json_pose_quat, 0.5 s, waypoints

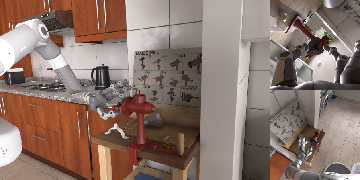R 615 25 152, 14 -98 -13, 65 -1 76, 51, tips 0 -34 176, 30 125 157, 0 40 179, -30 125 157. Base. Camera 10 -628 389, 73 66 -18, 66 -75 -4
{"arm": {"position": [0.615, 0.025, 0.152], "rotation": [0.633, 0.687, 0.308, -0.179], "gripper": 0.051, "thumb": [0.000, -0.034, 0.176], "index": [0.030, 0.125, 0.157], "middle": [0.000, 0.040, 0.179], "ring": [-0.030, 0.125, 0.157]}, "base": [0.000, 0.000, 0.000]}

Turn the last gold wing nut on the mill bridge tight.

{"arm": {"position": [0.650, 0.030, 0.132], "rotation": [0.635, 0.686, 0.305, -0.183], "gripper": 0.041, "thumb": [0.000, -0.035, 0.176], "middle": [0.000, 0.029, 0.177], "ring": [-0.030, 0.124, 0.157]}, "base": [0.000, 0.000, 0.001]}
